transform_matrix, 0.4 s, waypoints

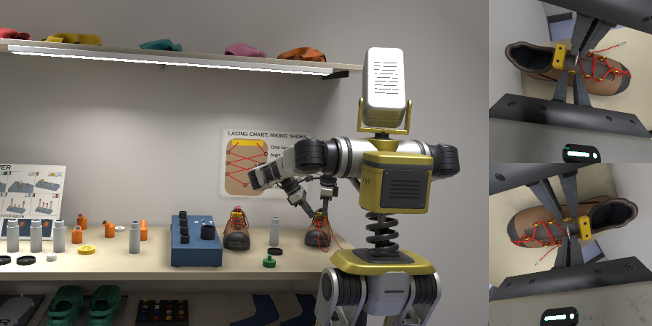R 511 -14 124, 17 -4 -99, 91 -37 17, 4. L 538 35 107, -11 -62 -77, -91 37 -17, 13. Base. Camera -1270 656 554, 98 -17 -13, -17 -98 6
right matrix: 0.369 0.914 0.168 0.511 0.929 -0.368 -0.039 -0.014 0.027 0.170 -0.985 0.124; gripper: 0.004
left matrix: -0.394 -0.913 -0.109 0.538 -0.687 0.371 -0.625 0.035 0.610 -0.171 -0.773 0.107; gripper: 0.013
base: 0.000 0.000 0.000

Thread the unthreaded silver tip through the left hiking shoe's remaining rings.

right matrix: 0.371 0.915 0.159 0.515 0.929 -0.366 -0.060 -0.010 0.004 0.170 -0.985 0.113; gripper: 0.000
left matrix: -0.392 -0.912 -0.119 0.538 -0.670 0.372 -0.642 0.033 0.630 -0.172 -0.757 0.094
